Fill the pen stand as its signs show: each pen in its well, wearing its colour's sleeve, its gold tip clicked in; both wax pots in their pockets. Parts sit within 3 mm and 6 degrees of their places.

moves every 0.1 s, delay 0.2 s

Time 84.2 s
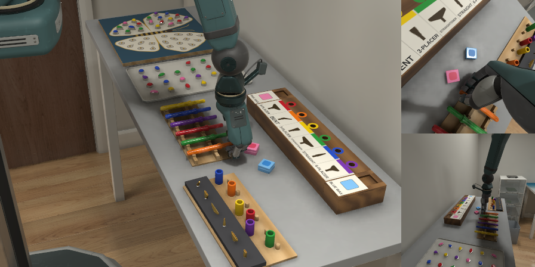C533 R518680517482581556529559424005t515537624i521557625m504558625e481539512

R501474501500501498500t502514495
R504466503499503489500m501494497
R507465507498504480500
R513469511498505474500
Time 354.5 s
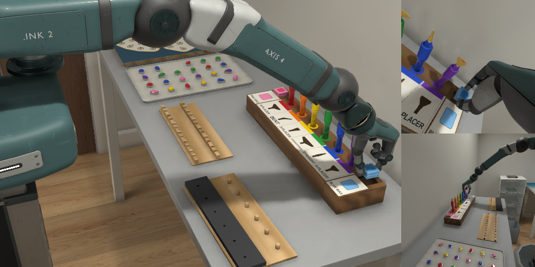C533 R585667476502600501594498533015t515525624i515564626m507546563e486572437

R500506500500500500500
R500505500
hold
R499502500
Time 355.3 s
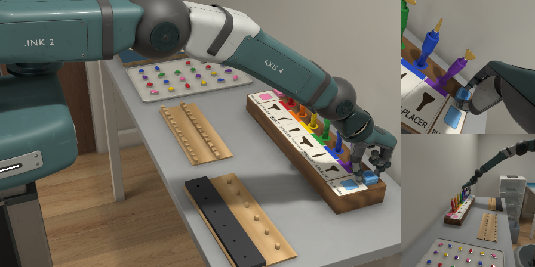C533 R585671477503600500594497534015t514525624i515564626m507546563e486576437

Rt500498500i500502500
Rt500496500i500504500
Rt500492500i500510499m500500502
Rt501491500i500509499m500499506
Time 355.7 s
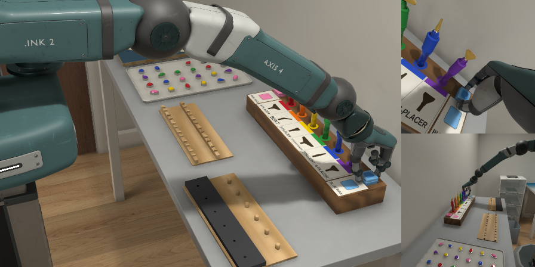C533 R585671477503600500594497534017t514524624i515566626m507546563e486576437

Rt501492501i500506500
Rt501494500i500501500m499500506
R500494499t501496500m499499505
R499484499m500499505
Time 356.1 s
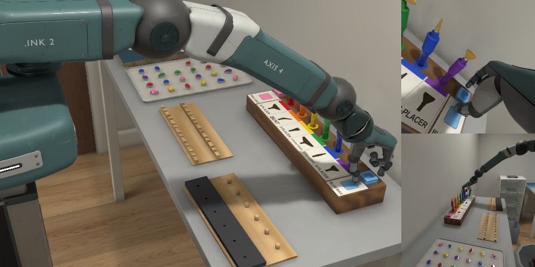C533 R585671477503600500594498534028t515517624i515575625m507545568e486576437

R492474497t500503500m500499503
R479468493t499506500
R468465489m500500501
R464465487t500503500
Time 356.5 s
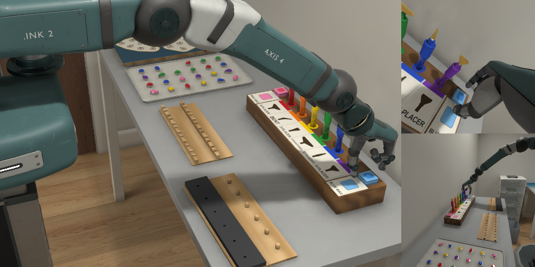C533 R583664476503600500594497534030t516515624i515575625m506543574e485561437

R463466486
R464467487
R468471488
R475477491
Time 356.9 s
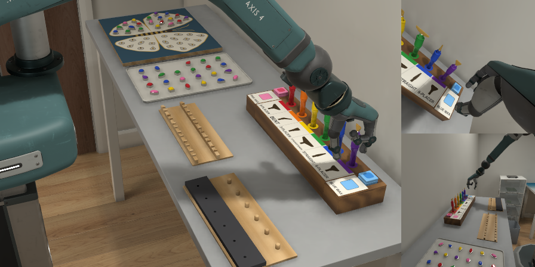C533 R570652471504600501594496534026t515519624i515575625m506543574e480542435

R484486495
R493494498
hold
hold
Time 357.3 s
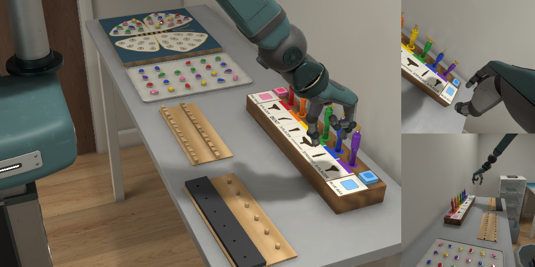C533 R560642467503600500594497534026t515519624i515575625m506543574e474528433

hold
hold
hold
hold
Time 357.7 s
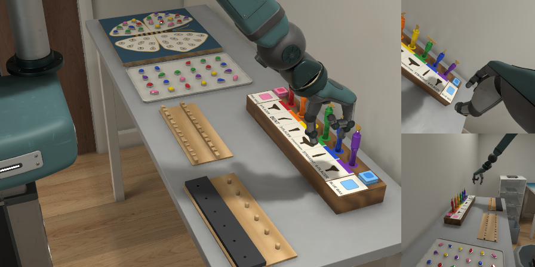C533 R559642467503600500594497534026t515519624i515575625m506543574e474527433

hold
hold
hold
hold
